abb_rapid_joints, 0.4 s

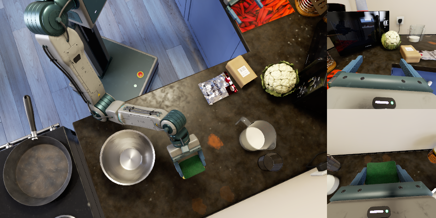R joints 28 21 98 -11 -85 -143, 696 -483 167, 59 -52 -62, -67 -74 -2, 83. L joints 13 18 97 64 -42 128, 699 256 118, 84 -51 -19, -54 -83 -15, 110. Torso joints 833. Camera 612 -563 1243, -9 22 -97, 93 38 0
T_ROB_R: MoveAbsJ [27.8,20.8,98.3,-11.4,-84.5,-143.3], vmax, fine, tool0;
T_ROB_R: g_MoveTo 82.7;
T_ROB_L: MoveAbsJ [12.7,18.3,97.1,64.4,-41.5,127.7], vmax, fine, tool0;
T_ROB_L: g_MoveTo 110.0;
Set_torso [832.8];

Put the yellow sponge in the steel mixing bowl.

T_ROB_R: MoveAbsJ [15.4,31.8,115.2,-6.0,-97.7,-130.8], vmax, fine, tool0;
T_ROB_R: g_MoveTo 81.8;
T_ROB_L: MoveAbsJ [12.7,18.3,97.1,64.3,-41.5,127.8], vmax, fine, tool0;
